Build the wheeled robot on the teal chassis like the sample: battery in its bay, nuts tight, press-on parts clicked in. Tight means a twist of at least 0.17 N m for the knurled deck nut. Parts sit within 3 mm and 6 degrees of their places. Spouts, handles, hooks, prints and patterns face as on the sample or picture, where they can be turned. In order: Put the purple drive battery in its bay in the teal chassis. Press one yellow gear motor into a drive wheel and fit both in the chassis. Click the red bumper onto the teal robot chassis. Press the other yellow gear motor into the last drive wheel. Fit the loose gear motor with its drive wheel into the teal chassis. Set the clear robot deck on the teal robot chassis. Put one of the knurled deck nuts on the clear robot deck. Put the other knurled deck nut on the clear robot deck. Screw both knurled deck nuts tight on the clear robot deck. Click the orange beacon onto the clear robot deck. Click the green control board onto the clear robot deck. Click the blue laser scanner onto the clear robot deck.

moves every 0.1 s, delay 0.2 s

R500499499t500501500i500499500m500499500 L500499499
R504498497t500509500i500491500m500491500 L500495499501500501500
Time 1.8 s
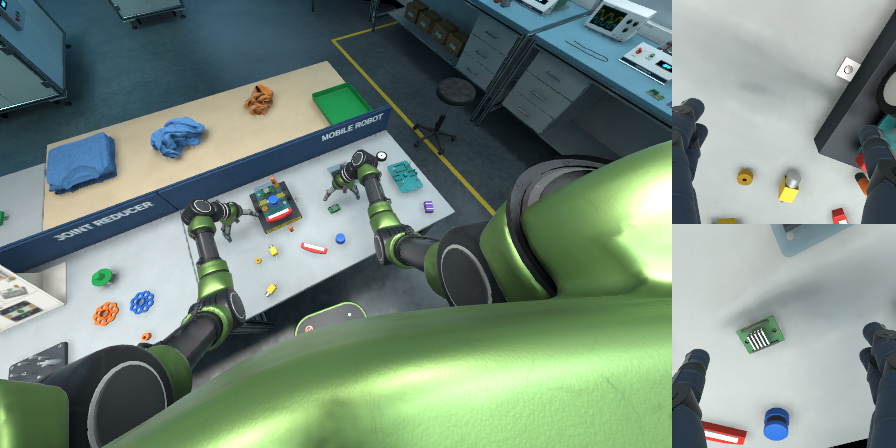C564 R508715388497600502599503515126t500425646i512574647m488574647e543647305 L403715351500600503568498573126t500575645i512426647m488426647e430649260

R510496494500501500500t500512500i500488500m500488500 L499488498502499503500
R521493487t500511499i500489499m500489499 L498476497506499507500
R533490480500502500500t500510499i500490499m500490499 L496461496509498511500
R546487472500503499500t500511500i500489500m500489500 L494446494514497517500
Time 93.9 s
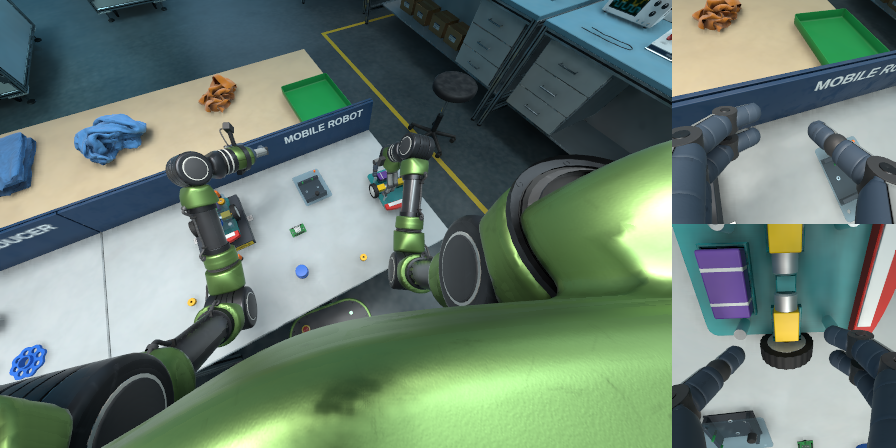C564 R540673380489599492550498413086t500449646i512551647m488555646e551653290 L435632377493558581600500508040t500529645i512472647m488472646e438650262

R425476499505448500500t500485500m500513500
R419484502505446500500t500492500
R417491508505445500500
R416498513505446500500
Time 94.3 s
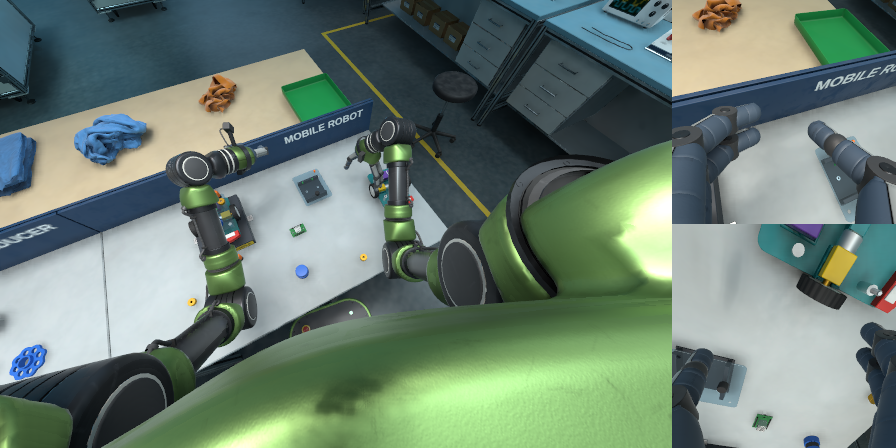C564 R519665379495600493587501450126t500426646i512573646m488574647e546650299 L435632377493558581600500508040t500529645i512472647m488472646e438650262

R417506518505448501500
R419513521505450501500
R426520522504456501500
R436525520504462500500
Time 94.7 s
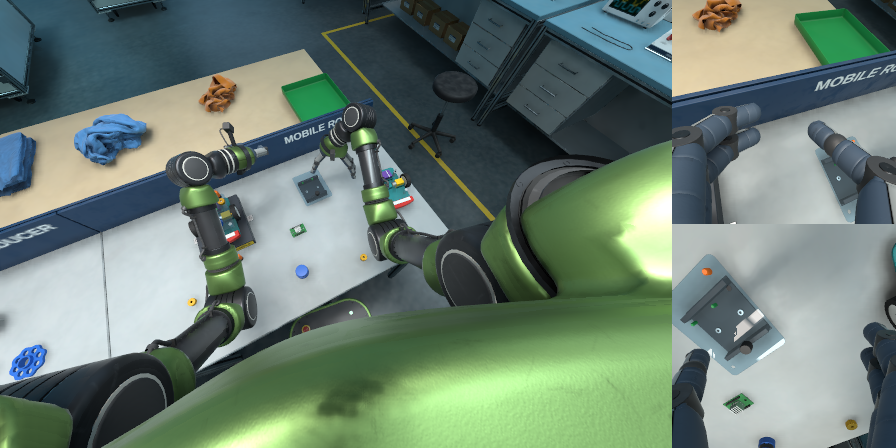C564 R492666384499600496600501506126t500425646i512574646m488574647e535643311 L435632377493558581600500508040t500529645i512472647m488472646e438650262

R452528516503471501500
R467528511502480501500
R482524506501488501500
R492518503
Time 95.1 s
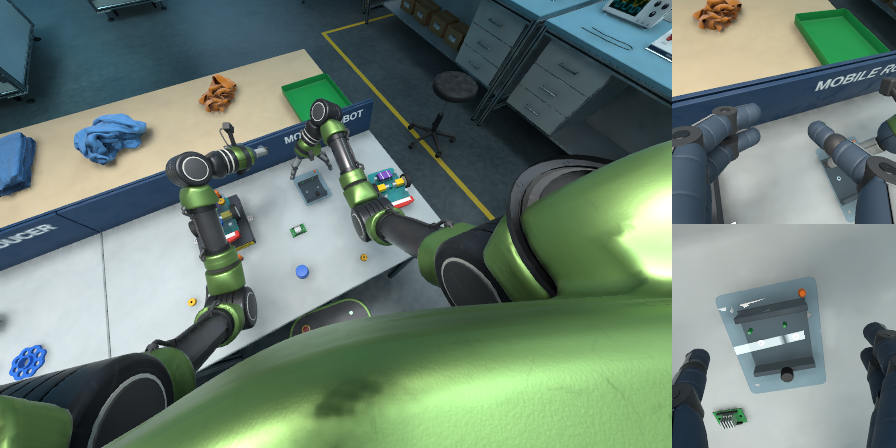C564 R475675390500600499591501542126t500425646i512574646m488574647e526635320 L435632377493558581600500508040t500529645i512472647m488472646e438650262

R497511500501498500500
hold
hold
hold
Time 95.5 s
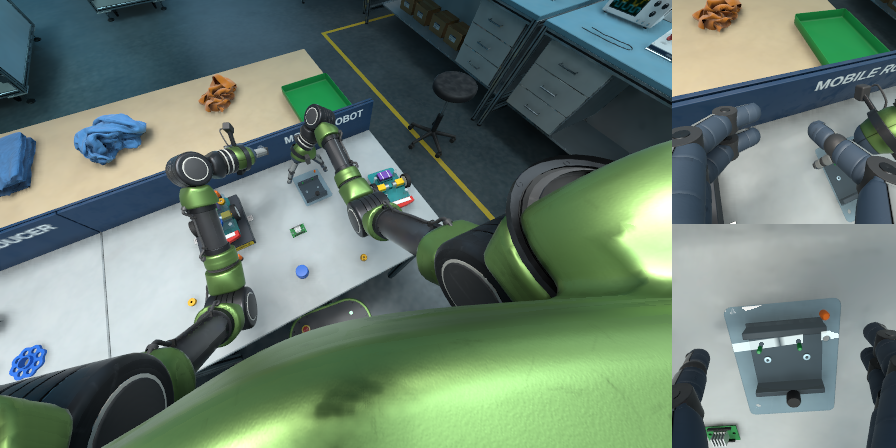C564 R472679391500600500589500546126t500425646i512574646m488574647e525633321 L435632377493558581600500508040t500529645i512472647m488472646e438650262

hold
R501503500m500499500
R501508501
R501513501
R500515501
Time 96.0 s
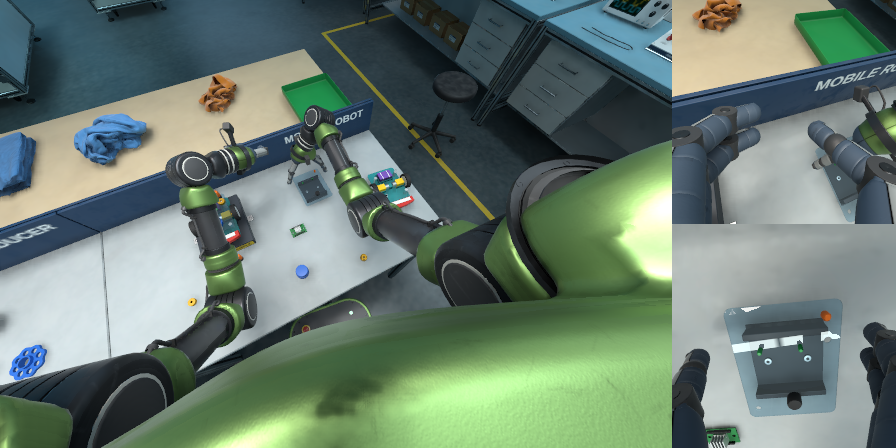C564 R473681391500600500589500546126t500425646i512574646m488573647e525633321 L435632377493558581600500508040t500529645i512472647m488472646e438650262

R500515500
R500514499
R500510499
R501507499
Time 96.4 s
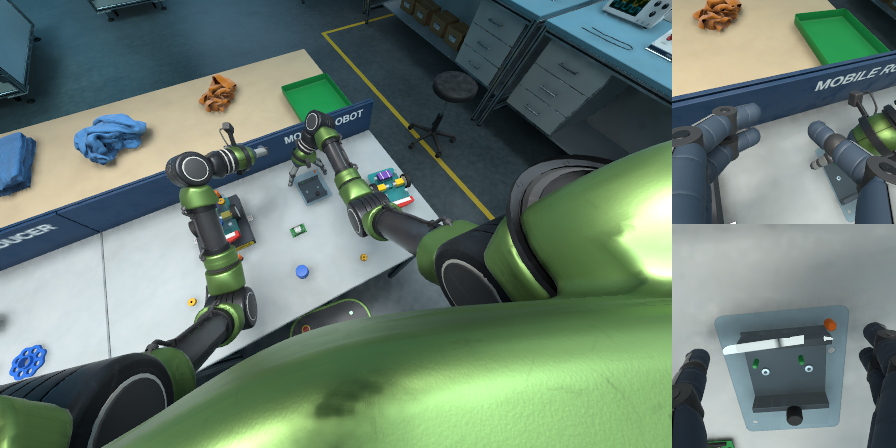C564 R472685392500600500589500546126t500425646i512574646m488573647e525633321 L435632377493558581600500508040t500529645i512472647m488472646e438650262

hold
hold
hold
hold
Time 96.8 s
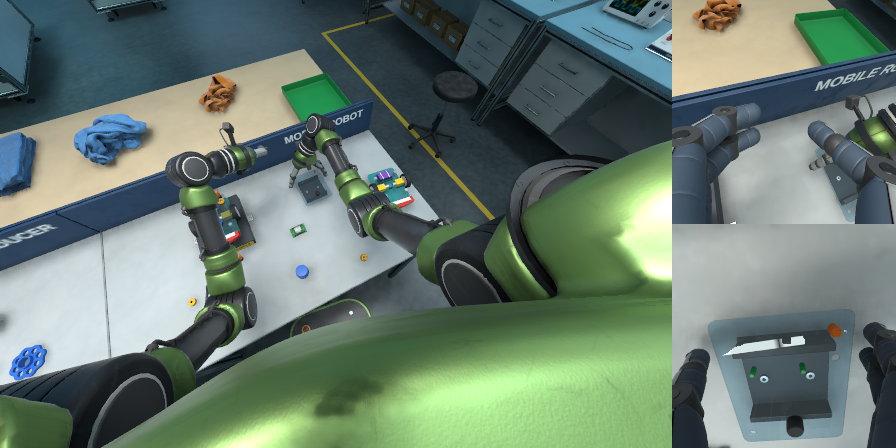C564 R473687392500600500589500546126t500425646i512574646m488573647e525633321 L435632377493558581600500508040t500529645i512472647m488472646e438650262

R500499498t500505500i500494501m500495500
hold
R499498498i500495500
Rt500503499i500496499m500496499
R500499499t500503500i500496500m500496500
Rt500504500i500495500m500496500
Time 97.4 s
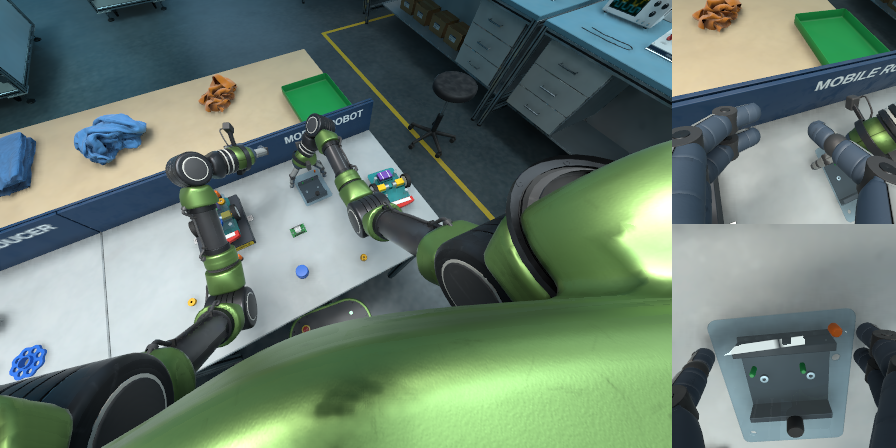C564 R472687392500600500589500546120t500430646i512567647m488568647e525634321 L435632377493558581600500508040t500529645i512472647m488472646e438650262

Rt500504500i500495500m500495500
Rt500504500i500495500m500495500
Rt500499500i500499500m500501500
Rt500511503i500492502m500493502
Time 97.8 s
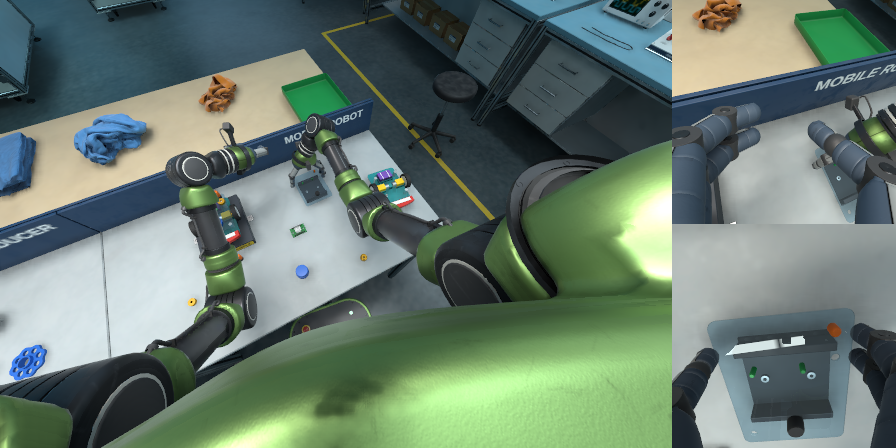C564 R472687392500600500589500546111t500434646i512562646m488563647e525633321 L435632377493558581600500508040t500529645i512472647m488472646e438650262

Rt500524503i500483502m500483502
Rt500534502i500475502m500475502
Rt500532501i500475502
Ri500473502m500474502
